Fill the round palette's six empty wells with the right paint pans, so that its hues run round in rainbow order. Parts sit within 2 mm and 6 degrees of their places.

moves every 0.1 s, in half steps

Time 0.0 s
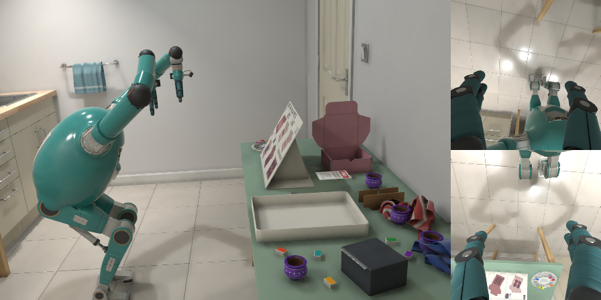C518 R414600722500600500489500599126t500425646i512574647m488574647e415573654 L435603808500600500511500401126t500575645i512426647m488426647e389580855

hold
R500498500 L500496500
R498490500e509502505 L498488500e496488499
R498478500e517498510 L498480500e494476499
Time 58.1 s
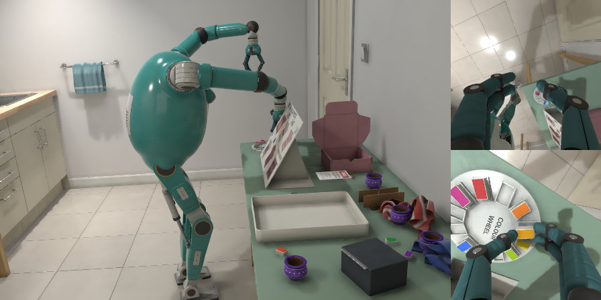C518 R567658774500600501586499551025t500478645i512520646m488520646e535575711 L539578845500600500592500460034t500526646i512475646m488475647e467527862

R503512503
R501512502
R499512502
R500512500
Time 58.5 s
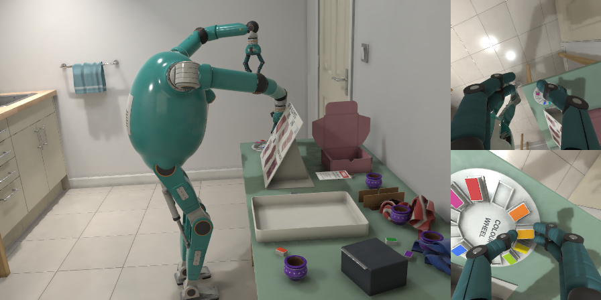C518 R567661775500600501586500551025t500478645i512520646m488520646e534577713 L539578845500600500592500460034t500526646i512475646m488475647e467527862

R500512500
R500508500
R500504500
Rt500507498i500494499m500493498
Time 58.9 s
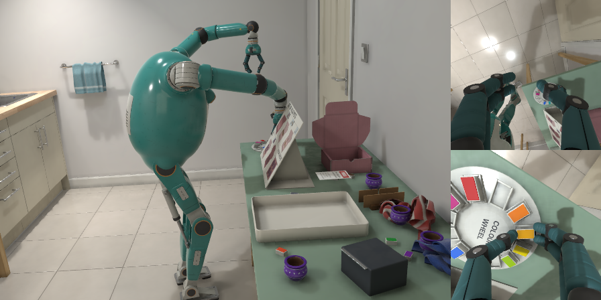C518 R567662775500600501586500551025t500478645i512520646m488520646e534578713 L539578845500600500592500460034t500526646i512475646m488475647e467527862

Rt500503499i500498499m500498499
Rt500499500i500501500m500501500
Rt500498500i500502500m500502500
Rt500497500i500503500m500503500
Ri500503500
Rm500502500
Ri500502500m500502500 L500500500
Rt500499500
Ri500501500
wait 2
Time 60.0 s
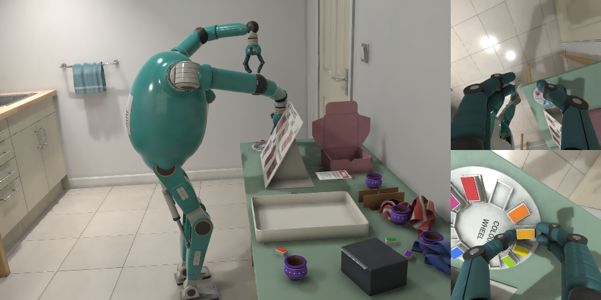C518 R567662775500600501586500551034t500474645i512525647m488525646e534578713 L539578845500600500592500460034t500526646i512475646m488475647e467527862

R500490500t500497500i500503500m500504500
R500478500
R499464498i500503500m500503500
R492454492
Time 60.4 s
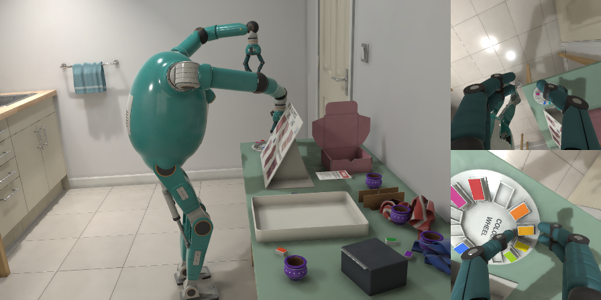C518 R567658775500600501586499551040t500471645i512528647m488528647e535575711 L539578845500600500592500460034t500526646i512475646m488475647e467527862

R481442478500496500500
R468434463500492500500e529442437
R457434449500486500500
R450440439499482502500
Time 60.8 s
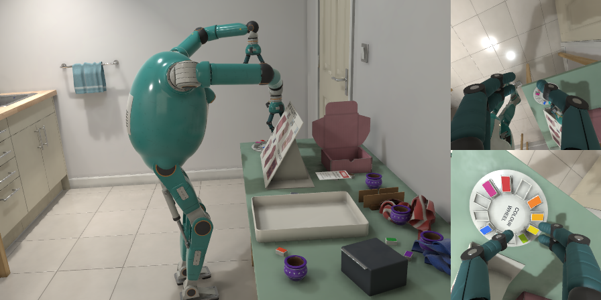C518 R561644768501600501583498556041t500471645i512528647m488528647e541564698 L539578845500600500592500460034t500526646i512475646m488475647e467527862

R446444432499478502500
R447442428499472502500
R449444420499468502500
R453444413498466501500e494450412
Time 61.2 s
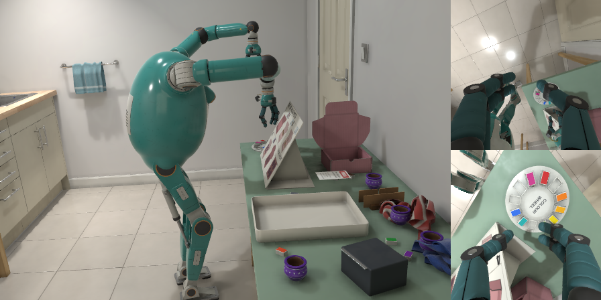C518 R549632752501600502570498572041t500471645i512528647m488528647e543554679 L539578845500600500592500460034t500526646i512475646m488475647e467527862

R456444408498462501500e487450410
R461444403498460501500e478456403
R469446397497460503500e469462397
R476448394499458504500e460464394
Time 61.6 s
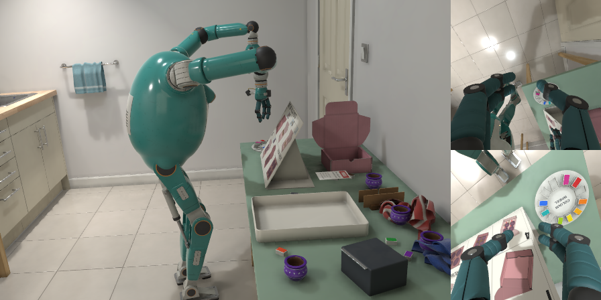C518 R540619730501600501546499589041t500471645i512528647m488528647e538544657 L539578845500600500592500460034t500526646i512475646m488475647e467527862

R482450394499460502500
R489450392498462501500
R498452390498466501500
R502456391499468502500
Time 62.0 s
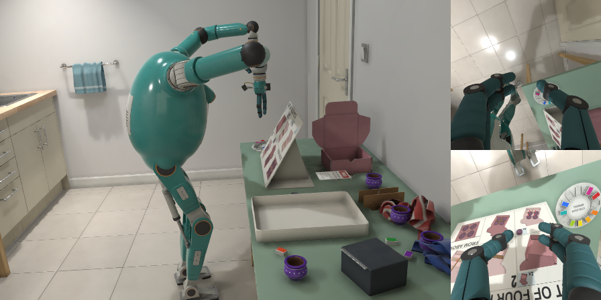C518 R537608707501600501519499598041t500471645i512528647m488528647e524538634 L539578845500600500592500460034t500526646i512475646m488475647e467527862

R505460396498472501500
R509466403498476499500
R510480424500486500500
R506492446500494500500
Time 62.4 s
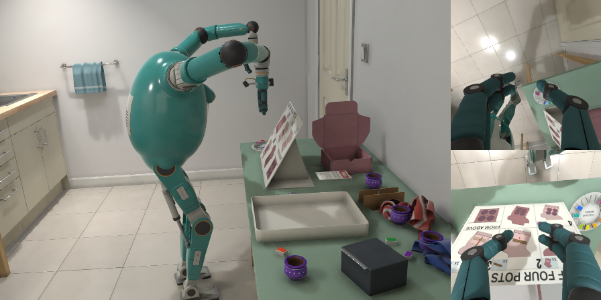C518 R538601686500600501502499600041t500471645i512528647m488528647e507535618 L539578845500600500592500460034t500526646i512475646m488475647e467527862

R504498470
hold
R502500501498500501500
hold
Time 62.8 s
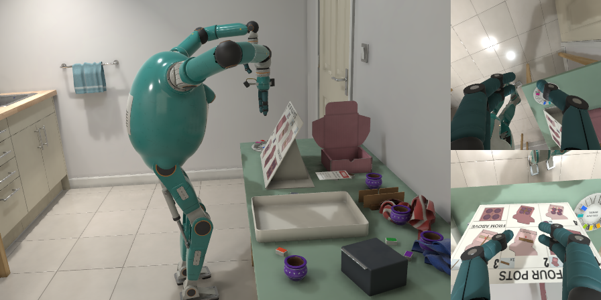C518 R539601682500600501501499600041t500471645i512528647m488528647e504535616 L539578845500600500592500460034t500526646i512475646m488475647e467527862

hold
hold
B500499500
B499497499
B499494499
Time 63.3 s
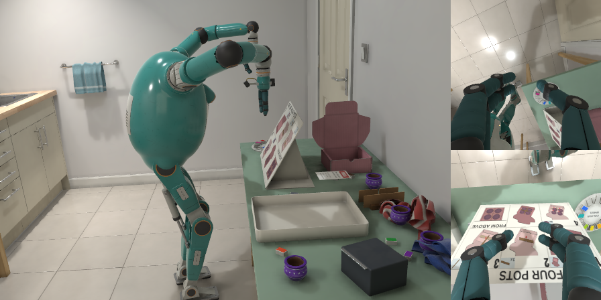C518 R539601682500600500501500600041t500471645i512528647m488528647e505535616 L540579845500600500592500460034t500526646i512475646m488475647e467527862

B498492499
B497490499
B497487498
B497485497
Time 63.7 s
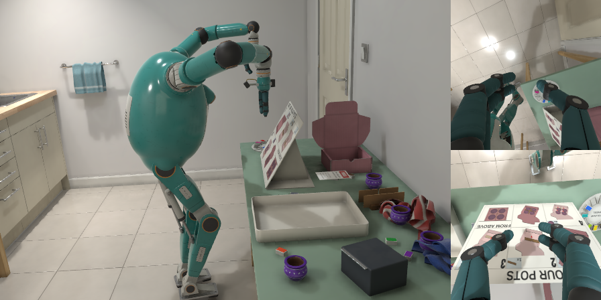C518 R539601677500600500502500600041t500471645i512528647m488528647e504535611 L540578840500600500592500460034t500526646i512475646m488475647e468527857

B496483497
B496481497
B495480497
B495478496
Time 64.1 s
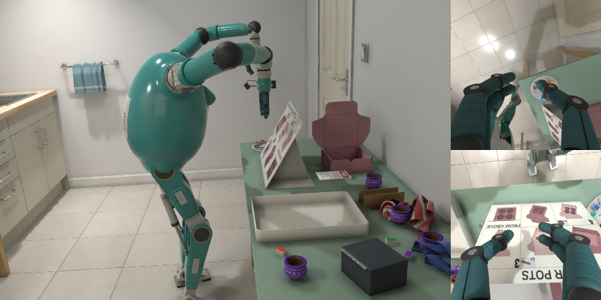C518 R538601667500600500503500600041t500471645i512528647m488528647e503535602 L541578830500600500591500459034t500526646i512475646m488475647e469527848

B494476496
B494474496
B493472495
B493470495
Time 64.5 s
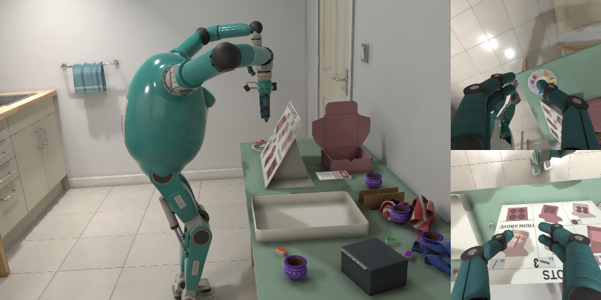C518 R538601654500600500504500600041t500471645i512528647m488528647e501535590 L543578817500600500591500458034t500526646i512475646m488475647e471527836

B493469495
B493468495
B492466494
B491465494
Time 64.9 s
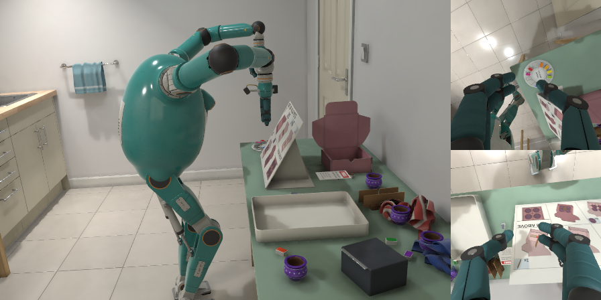C518 R537601638500600500506500600041t500471645i512528647m488528647e499535574 L545579801500600500590500456034t500526646i512475646m488475647e473527821

B491464494
B492463494
B492462494
B491462493
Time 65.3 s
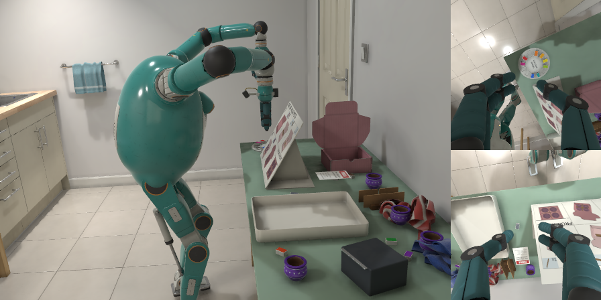C518 R535601619500600500508500600041t500471645i512528647m488528647e497535556 L546578782500600500589500455034t500526646i512475646m488475647e475527803

B490461493
B490461493
B491461494
B491460494
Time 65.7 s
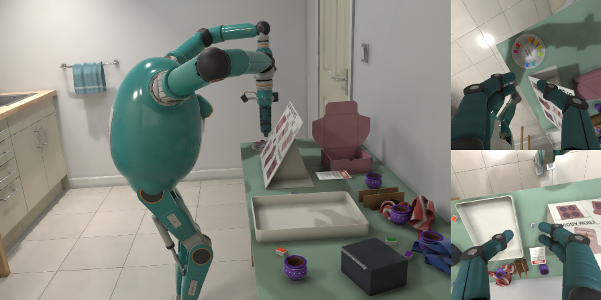C518 R532601599500600500510500600041t500471645i512528647m488528647e493535537 L547578762500600500588500453034t500526646i512475646m488475647e476527785

B491460493
B491460493
B491461494
B490461494
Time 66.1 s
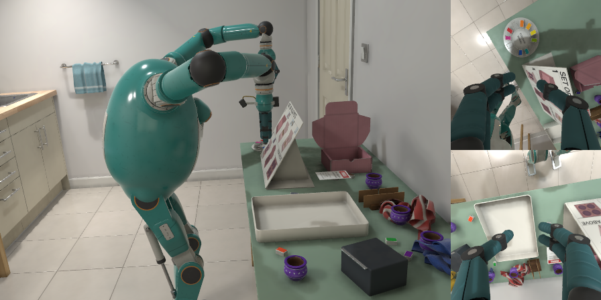C518 R530601579500600500512500599041t500471645i512528647m488528647e489535518 L548578741500600500587500451034t500526646i512475646m488475647e478527766

B490462493
B491462493
B492463494
B492464494
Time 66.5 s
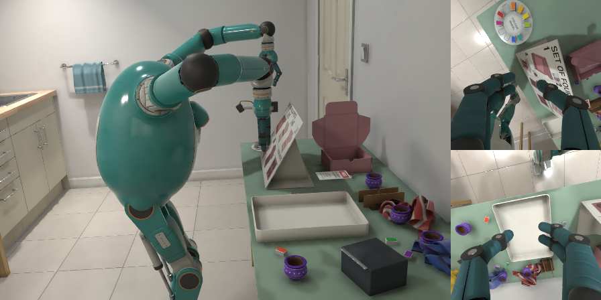C518 R527601560500600500514500599041t500471645i512528647m488528647e485535499 L548578722500600500586500449034t500526646i512475646m488475647e479527748

B492465494
B492466494
B492468495
B492469495
